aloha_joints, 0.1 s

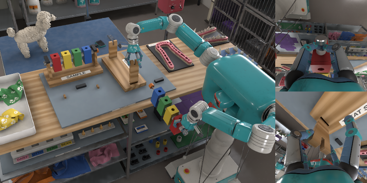R joints 102 94 -95 81 -55 88 3, 456 -487 187, 5 29 -95, -100 -5 -7, 54, tips 0 -33 122, 76 0 121, 0 34 123, -81 0 120. L joints 111 49 -92 106 -65 60 123, 425 52 134, 3 -29 -96, 65 73 -20, 36, tips 0 9 121, 10 0 123, 0 -40 123, -39 0 122. Torso joints 389. Base. Camera 1096 744 1256, -35 -64 -69, -90 44 6
[1.936, 0.859, -1.608, 1.857, -1.139, 1.039, 2.148, 0.28, 0.000, 0.009, 0.121, 0.010, 0.000, 0.123, 0.000, -0.040, 0.123, -0.039, 0.000, 0.122, 1.772, 1.637, -1.652, 1.415, -0.958, 1.528, 0.047, 0.43, 0.000, -0.033, 0.122, 0.076, 0.000, 0.121, 0.000, 0.034, 0.123, -0.081, 0.000, 0.120, 0.389, 0.000, 0.000, 0.000]

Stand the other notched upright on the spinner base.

[1.927, 0.876, -1.600, 1.869, -1.138, 1.019, 2.143, 0.17, 0.002, -0.012, 0.106, -0.027, 0.008, 0.089, 0.008, 0.003, 0.100, 0.004, 0.003, 0.098, 1.773, 1.638, -1.652, 1.417, -0.959, 1.528, 0.049, 0.31, 0.000, -0.015, 0.116, 0.076, 0.000, 0.121, 0.000, 0.007, 0.113, -0.086, 0.000, 0.117, 0.390, 0.000, 0.000, 0.000]
